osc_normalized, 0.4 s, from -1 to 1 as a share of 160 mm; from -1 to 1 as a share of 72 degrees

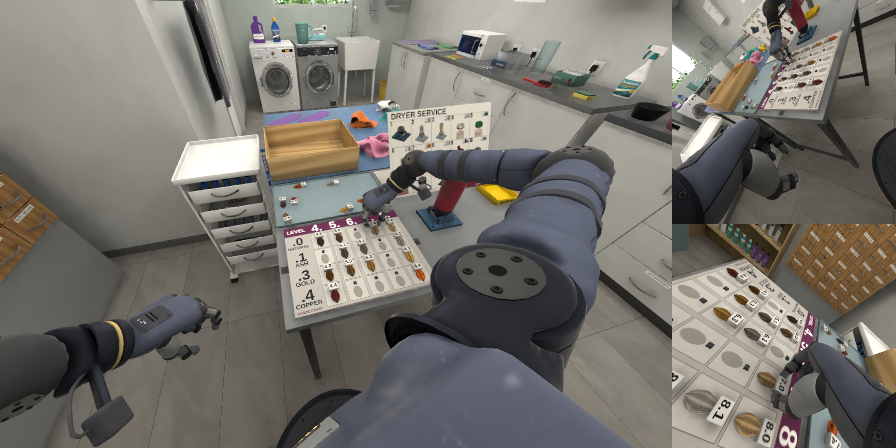R 396 -491 27, -1 1 -100, 50 87 0, 12, tips 15 29 124, 15 66 125, 7 45 62, -10 43 56, -22 42 51. L 374 29 110, 2 -4 -100, -31 95 -5, 18, tips 15 -23 124, 15 -70 125, 6 -44 75, -10 -40 66, -22 -39 59. Base. Head -43 46. Camera 108 -55 552, 51 -47 -72, -68 -73 0

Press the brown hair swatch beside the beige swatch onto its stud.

[0.000, -0.001, 0.050, 0.000, 0.000, 0.000, 0.63, -0.001, -0.021, 0.000, -0.001, 0.021, 0.000, 0.000, 0.000, 0.000, 0.000, 0.000, 0.000, 0.000, 0.000, 0.000, 0.000, 0.000, 0.000, 0.000, 0.000, 0.000, 0.62, 0.000, 0.000, 0.000, 0.000, 0.000, 0.000, 0.000, 0.000, 0.000, 0.000, 0.000, 0.000, 0.000, 0.000, 0.000, 0.000, 0.000, 0.000, 0.000, 0.000]
